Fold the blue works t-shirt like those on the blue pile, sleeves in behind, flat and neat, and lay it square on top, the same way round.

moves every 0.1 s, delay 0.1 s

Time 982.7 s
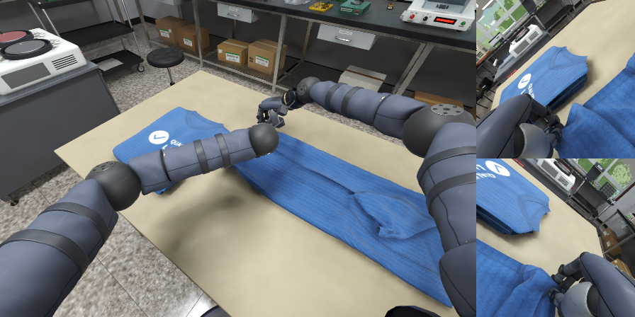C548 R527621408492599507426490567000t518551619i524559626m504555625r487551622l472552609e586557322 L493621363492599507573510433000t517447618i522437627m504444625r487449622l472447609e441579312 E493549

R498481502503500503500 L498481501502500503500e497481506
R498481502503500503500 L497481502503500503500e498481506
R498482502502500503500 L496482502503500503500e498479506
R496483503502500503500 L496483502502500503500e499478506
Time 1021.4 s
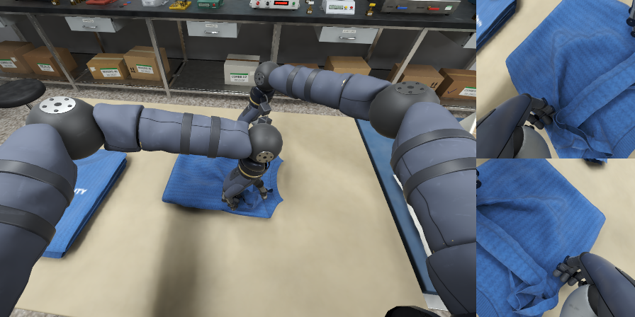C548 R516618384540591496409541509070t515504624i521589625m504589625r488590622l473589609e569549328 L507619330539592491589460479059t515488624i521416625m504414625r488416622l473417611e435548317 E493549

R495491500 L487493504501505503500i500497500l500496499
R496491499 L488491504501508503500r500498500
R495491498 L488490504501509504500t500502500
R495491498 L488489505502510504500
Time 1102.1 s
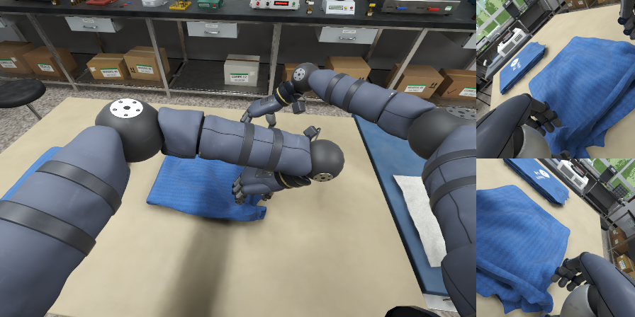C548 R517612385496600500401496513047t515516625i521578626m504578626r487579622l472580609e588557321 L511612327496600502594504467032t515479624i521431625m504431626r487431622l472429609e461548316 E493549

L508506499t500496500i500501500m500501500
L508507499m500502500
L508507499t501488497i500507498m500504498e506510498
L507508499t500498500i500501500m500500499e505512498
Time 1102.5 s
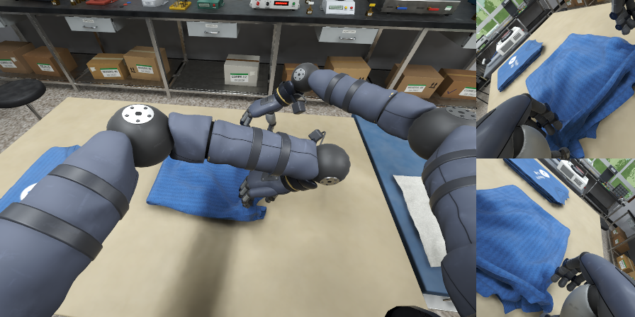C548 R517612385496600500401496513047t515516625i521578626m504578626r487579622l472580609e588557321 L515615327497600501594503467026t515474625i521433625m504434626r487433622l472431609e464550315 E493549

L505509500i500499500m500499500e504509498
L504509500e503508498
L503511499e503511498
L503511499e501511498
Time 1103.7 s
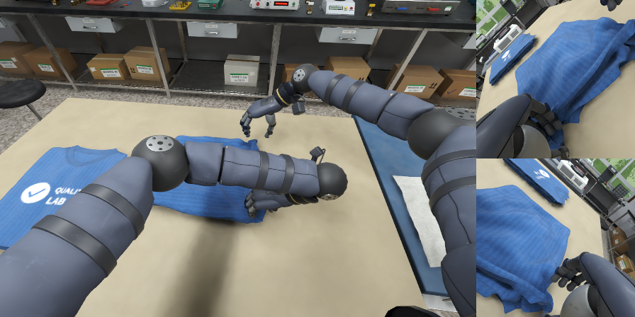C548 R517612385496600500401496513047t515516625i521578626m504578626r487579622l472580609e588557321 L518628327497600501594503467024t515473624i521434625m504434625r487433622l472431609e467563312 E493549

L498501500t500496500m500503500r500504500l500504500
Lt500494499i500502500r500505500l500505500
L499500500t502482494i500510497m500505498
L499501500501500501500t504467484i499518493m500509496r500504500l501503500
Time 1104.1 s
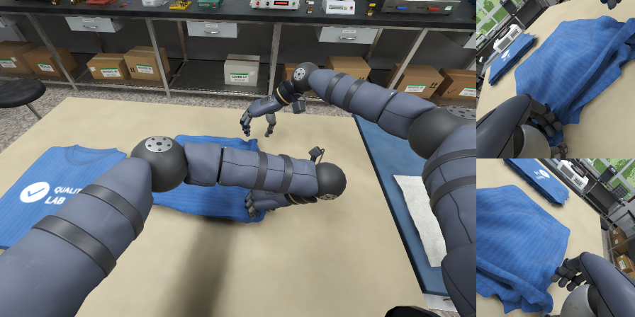C548 R517611385496600500401496513047t515516625i521578626m504578626r487579622l472580609e588557321 L518628327497600501594503467016t515468624i521436625m504437625r487437622l472436609e467563312 E493549

L498501500t505465481i499520492m500511496l501503500
Lt503477486r500503500
L498500501500500501500t504481489l500502500
L499500501501500502500t504482489i499517493m501505498r500503500l500502500e504496499
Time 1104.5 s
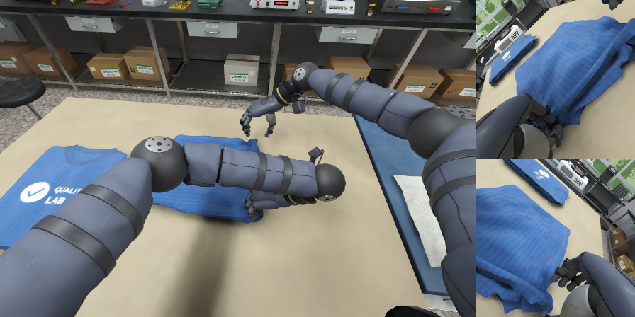C548 R517611385496600500401496513047t515516625i521578626m504578626r487579622l472580609e588557321 L517628327496600501594504467000t516448617i521442623m504445622r487441622l473439609e467564312 E493549

L499500500501500502500t504481489i499518493m501505498l500503500e504493500
L499500500501500502500i499519492m501506498r500503500l500503500
Lt504480488i500520492
Lm500507498r500502500l500502500
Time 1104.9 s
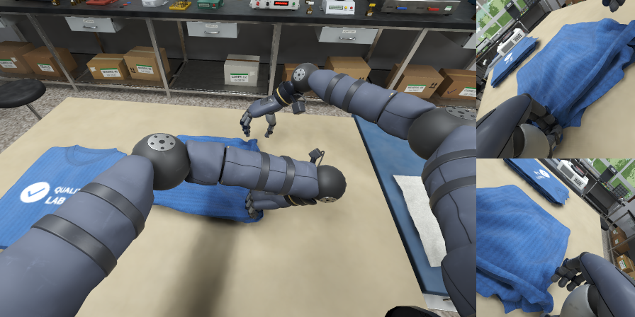C548 R517612385496600500401496513047t515516625i521578626m504578626r487579622l472580609e588557321 L517628327493600503594507467000t515447617i518442624m504446622r487444622l473442609e468562312 E493549

Lt505479487i504521491
Li504522491r500502500l500502500
Lt500510506i505502501m500501502r500506500l500506500
hold
Li503504501m500502502r500506499l500505500
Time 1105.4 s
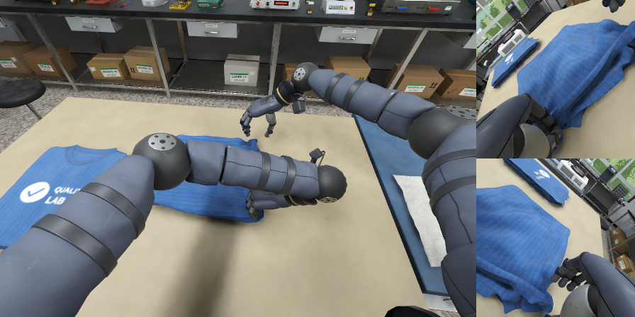C548 R517611385496600500401496513047t515516625i521578626m504578626r487579622l472580609e588557321 L517628327493600503594508467000t515449619i518442625m504448623r487447622l472446610e468562312 E493549

Lt500504504i501506500m500504501
Lt500500502i500506500
Lt500497501i500507499m500504500
Lt500496499i500508498
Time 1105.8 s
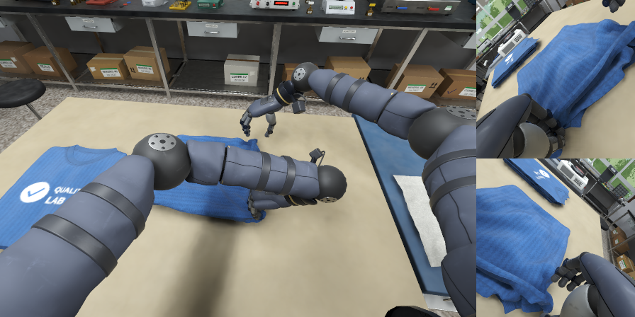C548 R517611385496600500401496513047t515516625i521578626m504578626r487579622l472580609e588557321 L517628327493600503594508467000t515457625i521445626m504450626r487453621l472451610e468562312 E493549

Lt501485494i499510496m501505497
Lt503467485i498520492m501510495
Lt506455473i497527486m502514492
Lt507457475m502513493
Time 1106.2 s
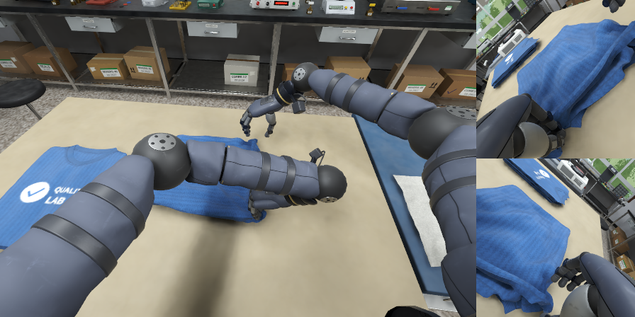C548 R517611385496600500401496513047t515516625i521578626m504578626r487579622l472580609e588557321 L517628327493600503594508467000t515454624i521447626m504453625r487453621l472451610e468562312 E493549

Lt508460475
hold
L500498500
L500497500
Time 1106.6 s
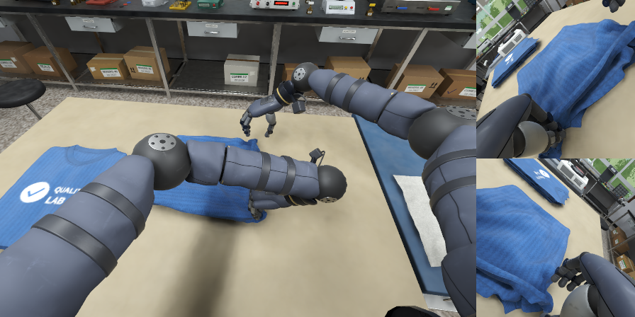C548 R517611385496600500401496513047t515516625i521578626m504578626r487579622l472580609e588557321 L517628327493600503594508467000t513450623i521448626m503453625r487453621l472451610e468562312 E493549

hold
hold
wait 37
L500497500
L500494499e500493501
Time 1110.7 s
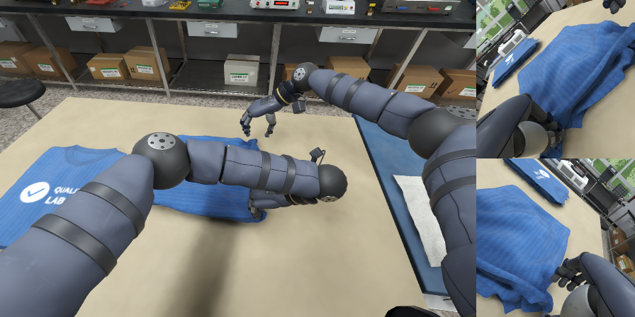C548 R517611385496600500401496513047t515516625i521578626m504578626r487579622l472580609e588557321 L517627327493600503594508467000t513450623i521448626m503453625r487453621l472451610e468561312 E493549

L500493499e501492501
L500493499e500492501
L500492500e499493501
L500493500t508462477i497526487m503511493e498493501
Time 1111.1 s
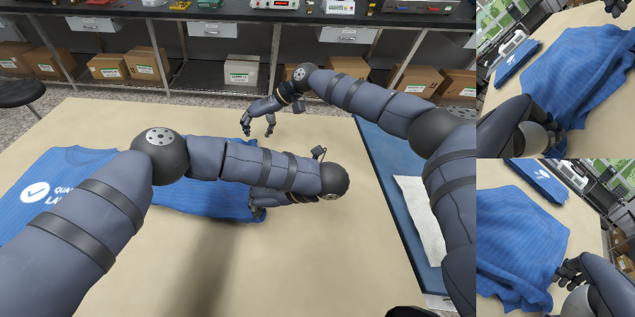C548 R517612385496600500401496513047t515516625i521578626m504578626r487579622l472580609e588557321 L517625327493600503594508467000t513450623i521448626m503453625r487453621l472451610e468558313 E493549

L498492499499503499500t505476487i498514494m501504497r500494501l499495501
L495491499499506499500t503505499i500497499m501488500r500483502l498487501
L493489499500508500500t502524501i501483499m500478501r499481501l499480500
L493488499500509500500i501483499m499478501r500485500l501478499
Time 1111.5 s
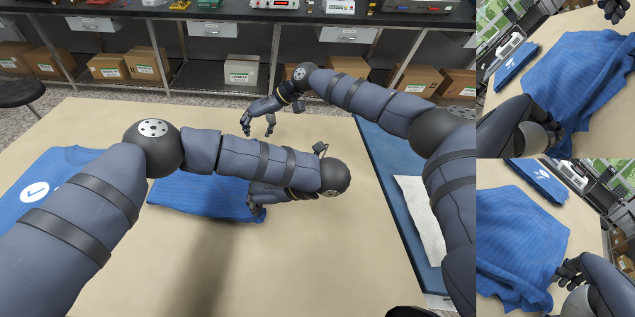C548 R517611385496600500401496513047t515516625i521578626m504578626r487579622l472580609e588557321 L516621327494600502592507462000t514450623i521445627m502451625r487447622l471446610e466555314 E493549

L492487499500510500500t500524502i500485500m501484501r501491499l502487499
L491487498500511500500i499494500r501493499
L490487498500512501500t500506500e484492504
L489489499500512501500e482494504
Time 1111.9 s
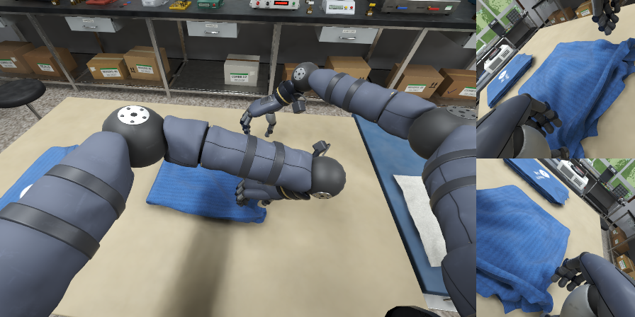C548 R517611385496600500401496513047t515516625i521578626m504578626r487579622l472580609e588557321 L512615326494600504586507449031t515475624i522429626m503429626r488431622l472426610e460550316 E493549

Re500499499 L488492499500512500500e480498503
L487495498500513500500e476503503
L486498497500514500500e477506502
L485499499500514500500e475508501
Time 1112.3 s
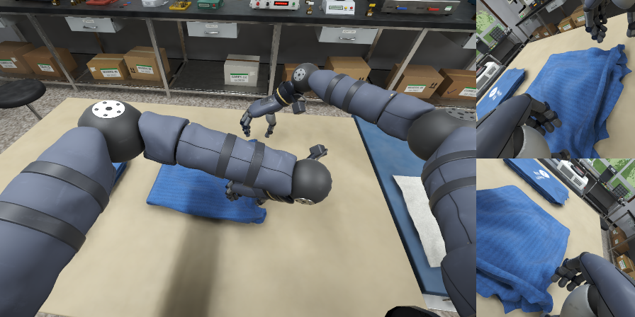C548 R517612385496600500401496513047t515516625i521578626m504578626r487579622l472580609e588558321 L507612326495600505574507433033t515477624i521429626m504429626r488428621l472426610e452550317 E493549

L484500499500515500500e473505501
Re500500500 L483501498500515500500e474495501
L482500498500515500500e473487500
L481499499500515500500e471487498
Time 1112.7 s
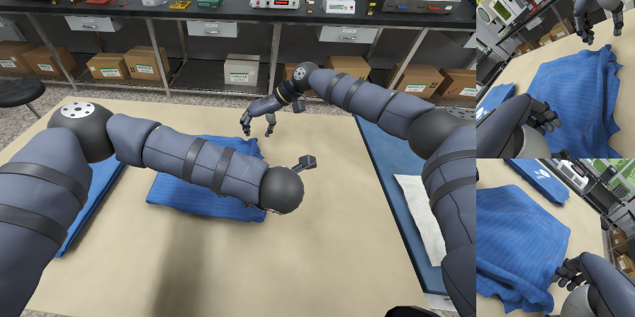C548 R517611385497600500401497513047t515516625i521578626m504578626r487579622l472580609e588557321 L500611325496600506557507418033t515477624i521429626m504429626r488428621l472426610e440550318 E493549

L481501498500515500500e472489496
L481501498500514500500e471489495
L481501498500514500500
L481500499500514500500
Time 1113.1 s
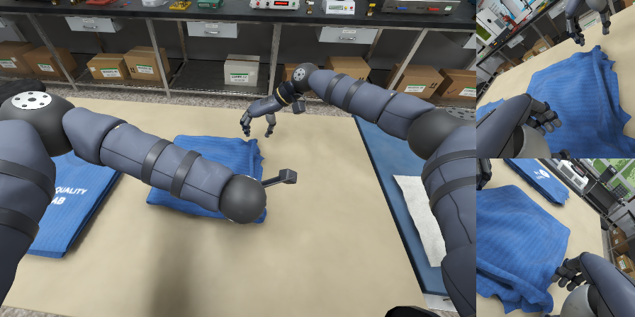C548 R517611385496600500401496513047t515516625i521578626m504578626r487579622l472580609e588557321 L492612325498600507537507407033t515477624i521429626m504429626r488428621l472426610e427545316 E493549

L482500499500514500500
L483501498500514500500
L484501498500513500500
L484501499500512500500
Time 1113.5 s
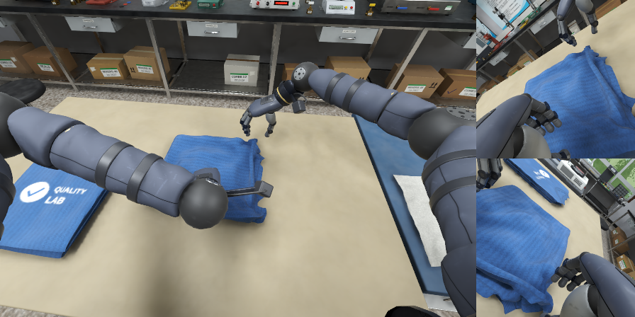C548 R517611385496600500401496513047t515516625i521578626m504578626r487579622l472580609e589557321 L484612324499600507516507402033t515477624i521429626m504429626r488428621l472426610e413542312 E493549

L485501499500512500500
L487501499500511500500
L488503500500509500500
L489507499500508500500e484497489
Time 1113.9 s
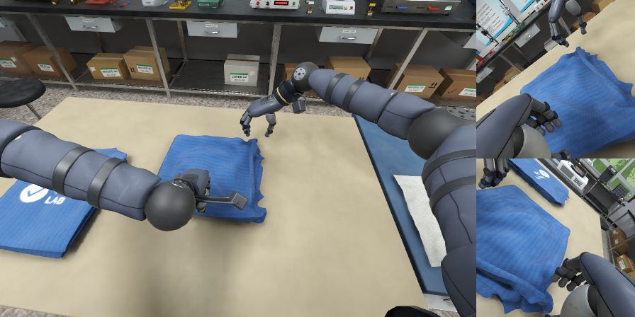C548 R517611385496600500401496513047t515516625i521578626m504578626r487579622l472580609e589557321 L478612324500600507498507400033t515477624i521429626m504429626r488428621l472426610e401540307 E493549

L491510499500506500500e487499492
L493510500500504500500e488506493
L496507500499502500500e494505496
L498502500500501500500
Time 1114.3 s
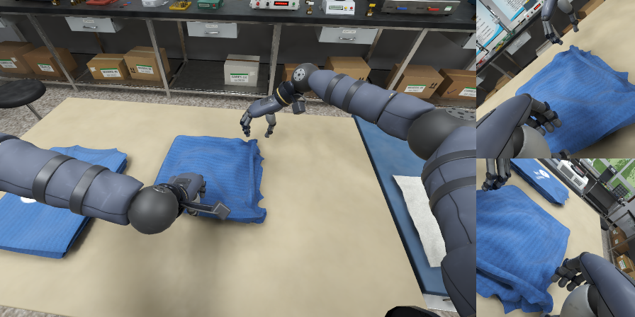C548 R517612385496600500401496513047t515516625i521578626m504578626r487579622l472580609e588557321 L474617324501600507488507401033t515477624i521429626m504429626r488428621l472426610e395541303 E493549

hold
hold
L500502499t500501500i500499500m500499499r500499500l500499500
L500504499
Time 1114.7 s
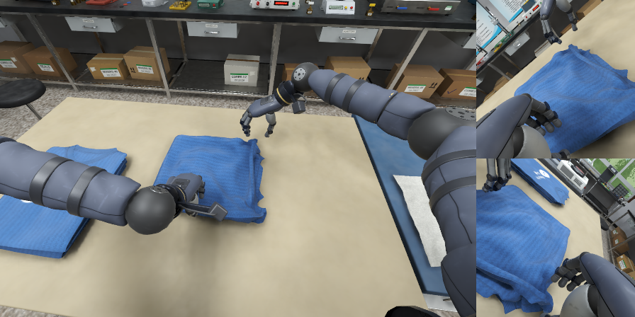C548 R517611385496600500401496513047t515516625i521578626m504578626r487579622l472580609e588557321 L473617324501600507487507401033t515477624i521429626m504429626r488428621l472426610e394541302 E493549

L500506500
L500507500
L500508499
L500508499
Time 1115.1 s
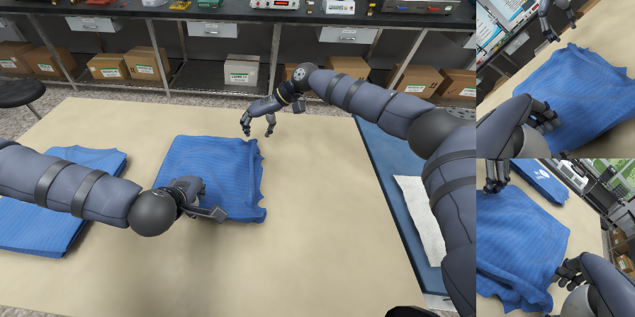C548 R517612385496600500401496513047t515516625i521578626m504578626r487579622l472580609e588557321 L473619324501600507487507401035t515478624i521428626m504428625r487427621l472426610e394543303 E493549

L500508500
L500509500
L500509499
L500508500
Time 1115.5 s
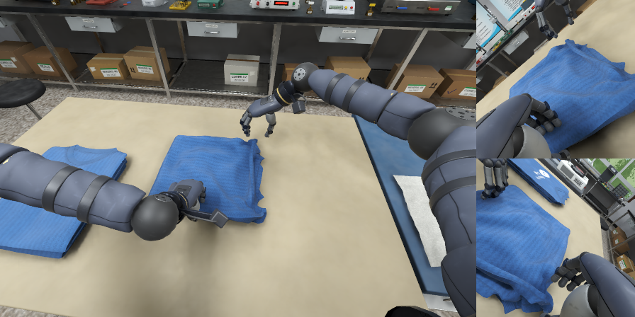C548 R517612385496600500401496513047t515516625i521578626m504578626r487579622l472580609e588557321 L473623324501600507487507401035t515478624i521428626m504428625r487427621l472426610e395546303 E493549

L500508500e503503502
L500508500
L500506500
L500505500i500501499r500503500l500502500
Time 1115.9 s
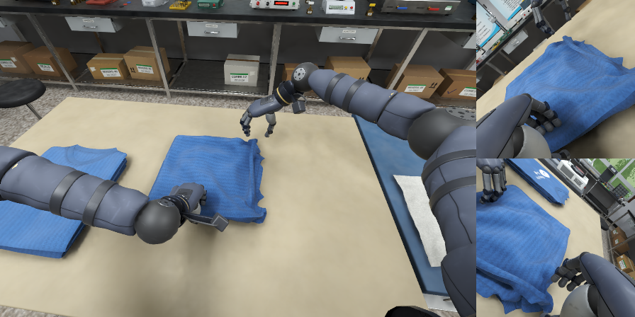C548 R517611385496600500401496513047t515516625i521578626m504578626r487579622l472580609e588557321 L473627324501600508487508401035t515478624i521428626m504428625r487427621l472426610e395548304 E493549

Lt501494499i500504499m500501500r500506500l500506500
L500503501t500497500i500503500m500502501r500503500l500502500
L500503501t501493499i500503500m500500501r500503500l500503500
L500503501t501483495i500509498m500503499r500502500l500502500
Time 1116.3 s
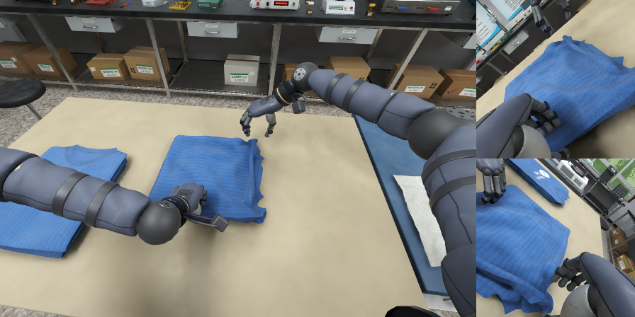C548 R517611385496600501401496513047t515516625i521578626m504578626r487579622l472580609e588557321 L473627324501600508487508401030t515475624i521430625m504430624r487431621l472430610e395549304 E493549

L500503501t500500501i500501500m500501500r500503500
L500503501t501488497i500507499m500504500r500503500l500503500
Lt502478491i499514496m500507498r500503500l500503500
L500503501t504465482i499520493m501511497r500503500l500504500
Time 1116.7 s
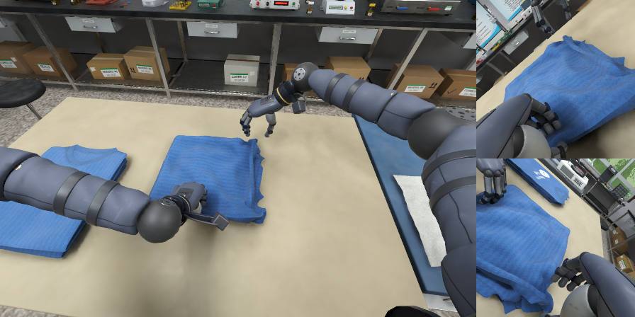C548 R517611385496600500401496513047t515516625i521578626m504578626r487579622l472580609e588557321 L473627325501600508487508401019t516468623i521434624m504433624r487434621l472432610e395549304 E493549

L500503501t503473485i499518493m501510497r500503500l500504500
L500502501500500500500t503479489i500516494r500503500l500504500
Li500517494m500508498r500503500
L499502502500500500500t503478488i499518494m500508498r500503500l500503500
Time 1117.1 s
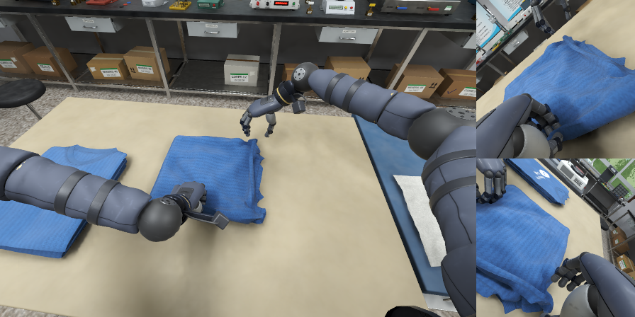C548 R517611385496600501401496513047t515516625i521578626m504578626r487579622l472580609e588557321 L473628326501600508487508401000t516453618i521439623m505438623r488438621l472436610e396549304 E493549

Lt503477487i498520493m500510497r500504500l500503500
L500502502500500500500
L500503502501500500500t504476486i500521492m500510497r500503500l501502500
L499503502t504475486l501502500
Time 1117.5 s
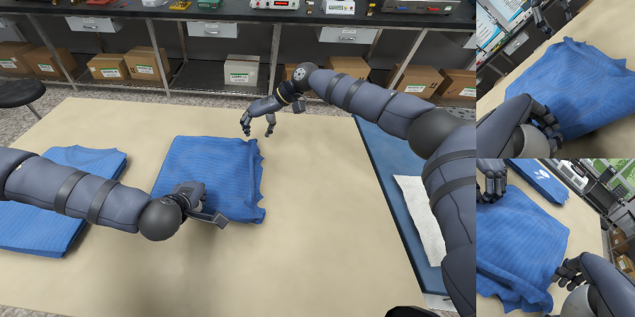C548 R517611385496600501401496513047t515516625i521578626m504578626r487579622l472580609e588557321 L473627326501600509487509401000t516454619i519440624m504440624r488442621l472440610e395549304 E493549

L499503502i502522491m500510496r500502500
L499503502500499500500t505474485m501510496r500502500l500502500
Lt504473485m501511496r500502500
Lt501473484i491519492r500502500l500502500
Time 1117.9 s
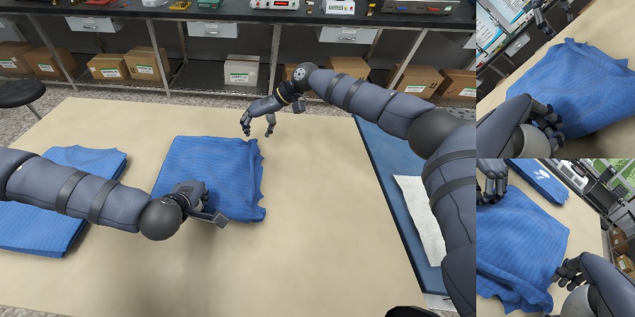C548 R517611385496600501401496513047t515516625i521578626m504578626r487579622l472580609e588557321 L473627327501599511487511401000t520454620i528442625m504441624r488444621l473442610e395549304 E493549

Lt503474485m500511496
Lt504474484i492519492r500502500l500502500
Lt508475485i499523490m501512495
Lr500502500
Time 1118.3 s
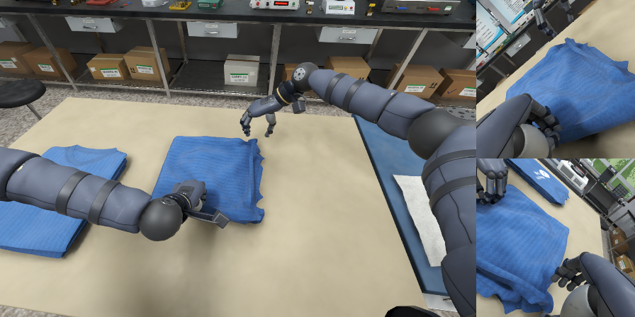C548 R517611385496600501401496513047t515516625i521578626m504578626r487579622l472580609e588557321 L474627327502599511487511401000t512451619i521441625m502441625r488445621l473444610e395549304 E493549

Lm502513495l500501500
hold
Lt508476485
hold
Li498522490
hold
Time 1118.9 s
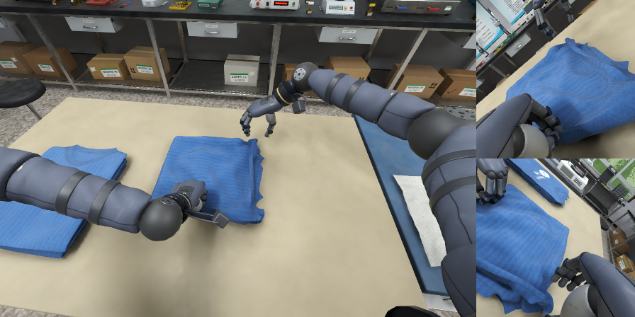C548 R517611385496600501401496513047t515516625i521578626m504578626r487579622l472580609e588557321 L474627327502599511487511401000t512450618i521443625m503441625r487447622l472445610e395549304 E493549

L499502500t508475485r500502500
L500500500m501514494l500501500
L500497500
L500495500
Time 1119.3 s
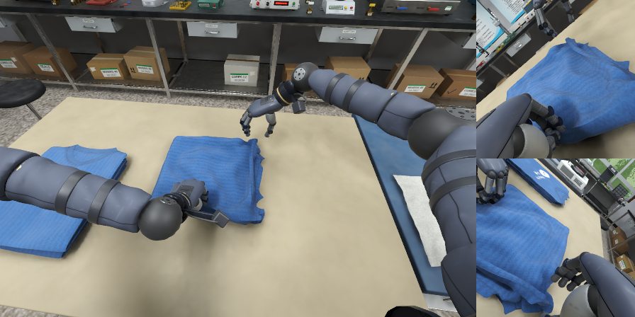C548 R517611385496600501401496513047t515516625i521578626m504578626r487579622l472580609e588557321 L474627327501599511487511401000t513449619i525445625m503441626r487447622l472446610e395549304 E493549

L499493500i494521490r500502500l500501500
L499492500t507475484m502514493e498492499
L499492501e501490500
L499492501e499492499
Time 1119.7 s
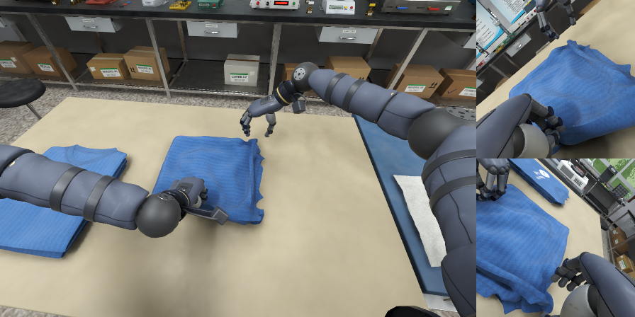C548 R517611385496600500401496513047t515516625i521578626m504578626r487579622l472580609e588557321 L473624327501599510487510401000t513448619i524445625m503441626r487449622l472447610e395547303 E493549

L498492502m502515493l500501500
L496494503
L496495504
L496495504i495522490
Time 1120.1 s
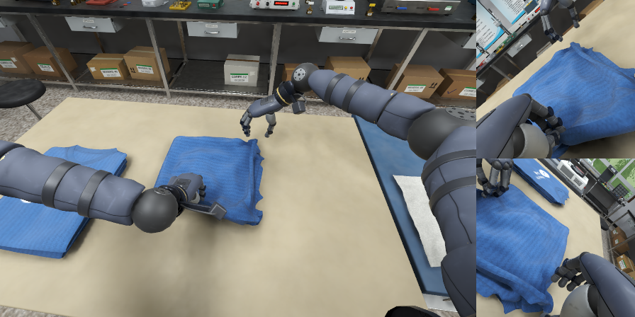C548 R517612385496600500401496513047t515516625i521578626m504578626r487579622l472580609e588557321 L472621328501599510487510401000t513448619i524445625m503441626r487449622l472448610e394544302 E493549

L495496504
L496497503
L498498501t507474484i496522489r500501499
hold
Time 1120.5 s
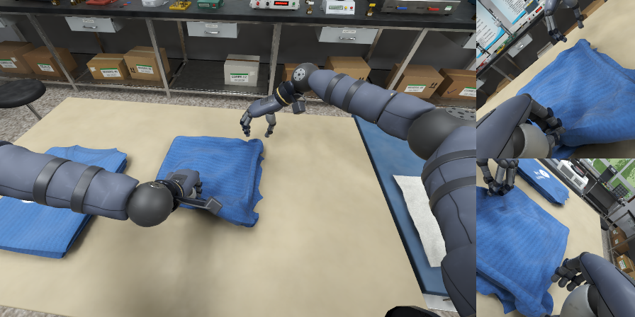C548 R517612385496600500401496513047t515516625i521578626m504578626r487579622l472580609e588557321 L470619330501599510487510401000t513448619i523445626m503442626r487449622l472448610e392543301 E493549

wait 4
L500500500
L499500502
L498500504
L496500506
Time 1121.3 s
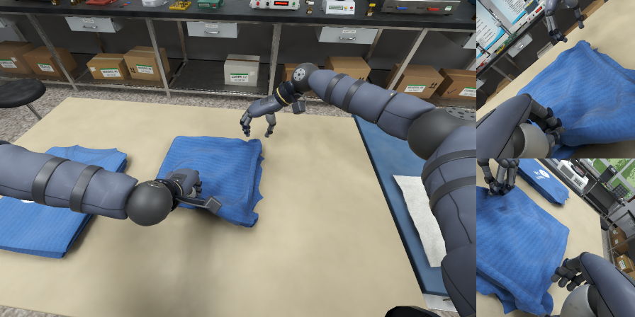C548 R517612385496600500401496513047t515516625i521578626m504578626r487579622l472580609e588557321 L470619330501599510487510401000t513448619i523444626m503441626r487450621l472448610e391543300 E493549

L495500507
L495500508
L495499508
L495499508
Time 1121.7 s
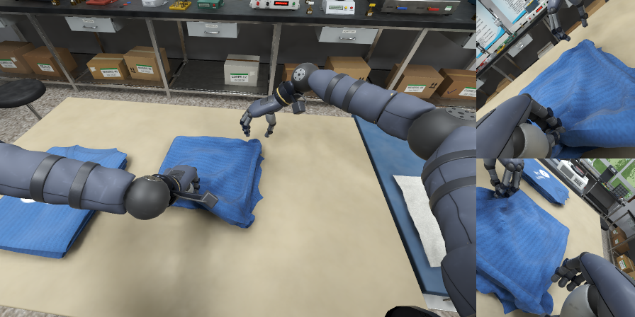C548 R517612385496600500401496513047t515516625i521578626m504578626r487579622l472580609e588557321 L469619333501599510487510401000t513448619i523444626m503441626r487450621l472448610e390542299 E493549

L496500507
L497500505
L498500503e501496500
L499501502
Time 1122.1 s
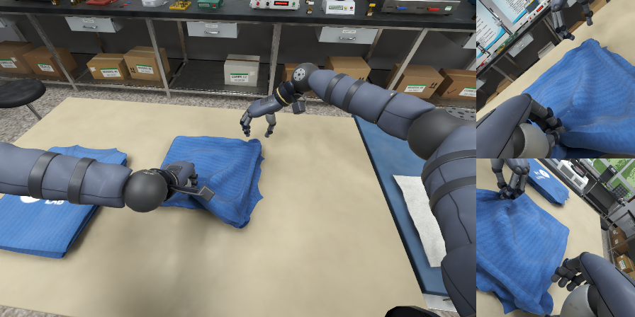C548 R517612385496600500401496513047t515516625i521578626m504578626r487579622l472580609e588557321 L467619336501599510487510401000t513448619i523444626m503441626r487450621l472448610e389542298 E493549

L499503501499500500500
L500505500
L500507500498500500500
L500507500
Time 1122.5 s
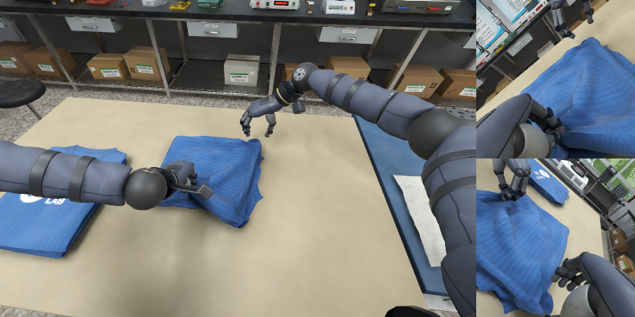C548 R517612385496600500401496513047t515516625i521578626m504578626r487579622l472580609e588557321 L466620337501600509487509401000t513448619i523444626m503441626r487450621l472448610e389541298 E493549

L500507500499500501500
Lt507478486i497520490m502514493r500499500l500499500
L500501499t504495496i497509495m501506496r500494501l500494500
Lt503515504i499496499m501498498r500488500l500491500
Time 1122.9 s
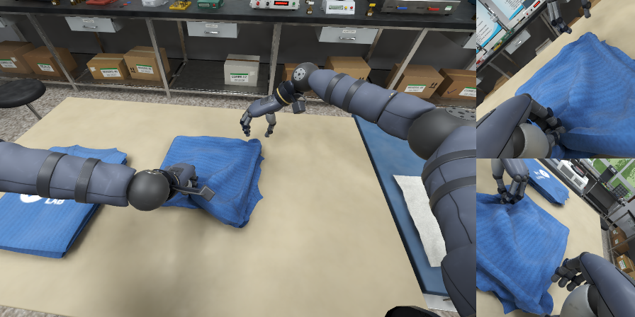C548 R517612385496600500401496513047t515516625i521578626m504578626r487579622l472580609e588557321 L466623337500600507487507401000t512448619i522444626m503441626r487450621l472448610e390543299 E493549

L500500499t504523506i501492500m501496499r501491500l500490500
L500500499t505526507i500491500m501496499r500491500
L500500498t503518503r500494500l500493500
L500499498t500505501i500498500
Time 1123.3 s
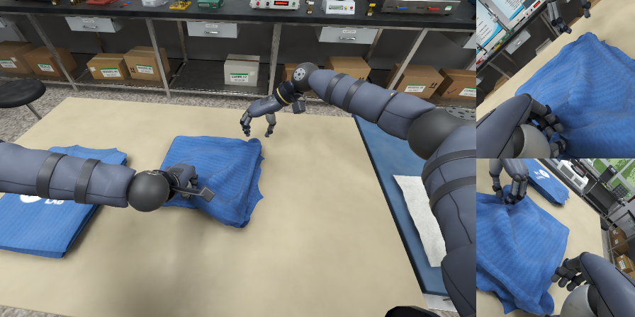C548 R517612385496600500401496513047t515516625i521578626m504578626r487579622l472580609e588557321 L466623337500600507487507401014t515467624i521438625m504437625r488439621l472438610e390543299 E493549

Lt499499500r500498500
L500499499
hold
L500498499t500501500i500498500m500498500r500498500l500498500
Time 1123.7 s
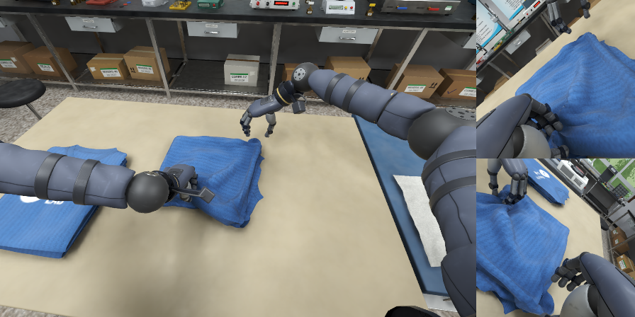C548 R517612385496600500401496513047t515516625i521578626m504578626r487579622l472580609e588557321 L466623336501600507487507401021t515471625i521436625m504435625r488435621l472433610e389543299 E493549

L500495499
L500492499
L500491499
L500491499
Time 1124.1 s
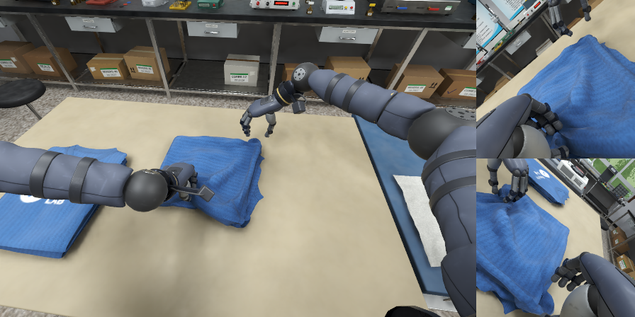C548 R517612385496600500401496513047t515516625i521578626m504578626r487579622l472580609e588557321 L466620335501600508487508401023t515472625i521434625m504434625r487433621l472431610e389541298 E493549

L501491499
L501491500
L501491500e500491499
L500494499
